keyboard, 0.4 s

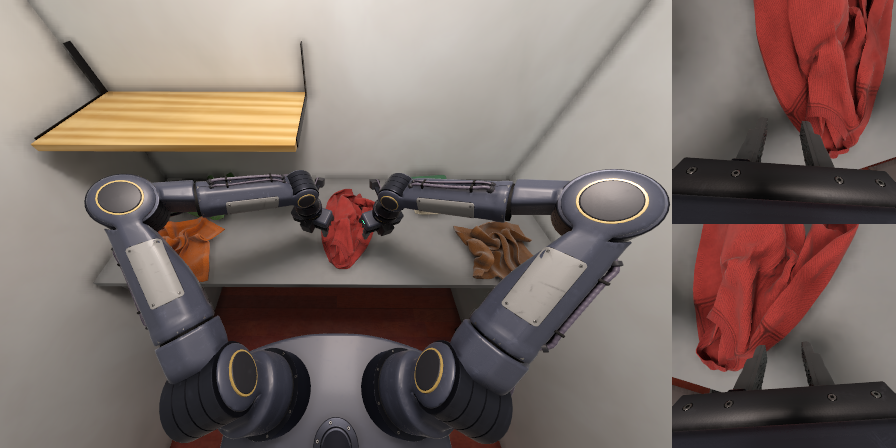R 116 582 416, -10 98 18, 93 3 37, 40. L -56 586 427, 11 98 17, 91 -3 -40, 38. Base. Head 0 52. Camera 1469, 0 79 61, 100 0 0

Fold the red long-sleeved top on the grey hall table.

R> d6 f1 w1 k1 e15 j1 x3 L> d8 f9 w5 k1 q13 l1 x3
